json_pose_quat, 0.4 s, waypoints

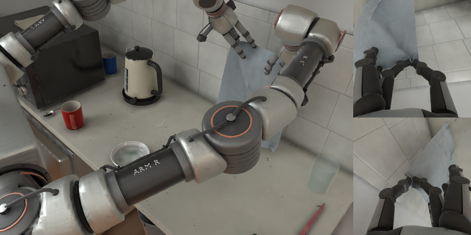R 854 -122 413, 62 34 -71, -78 23 -58, 0, tips 0 -7 145, 23 83 143, 0 7 148, -23 78 145. L 801 95 414, 62 15 -77, -3 98 17, 0, tips 0 8 145, 23 -78 145, 0 -8 147, -23 -77 145. Base. Camera 108 -647 857, 43 66 -61, 84 -54 1
{"right": {"position": [0.854, -0.122, 0.413], "rotation": [0.372, -0.616, 0.689, -0.087], "gripper": 0.000, "thumb": [0.000, -0.007, 0.145], "index": [0.023, 0.083, 0.143], "middle": [0.000, 0.007, 0.148], "ring": [-0.023, 0.078, 0.145]}, "left": {"position": [0.801, 0.095, 0.414], "rotation": [0.330, 0.013, 0.940, 0.086], "gripper": 0.000, "thumb": [0.000, 0.008, 0.145], "index": [0.023, -0.078, 0.145], "middle": [0.000, -0.008, 0.147], "ring": [-0.023, -0.077, 0.145]}, "base": [0.000, 0.000, 0.000]}

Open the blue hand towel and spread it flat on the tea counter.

{"right": {"thumb": [0.000, 0.026, 0.122], "index": [0.023, 0.082, 0.144], "middle": [0.000, -0.042, 0.106]}, "left": {"thumb": [0.000, -0.025, 0.122], "index": [0.023, -0.078, 0.146], "middle": [0.000, 0.039, 0.108], "ring": [-0.023, -0.078, 0.145]}}
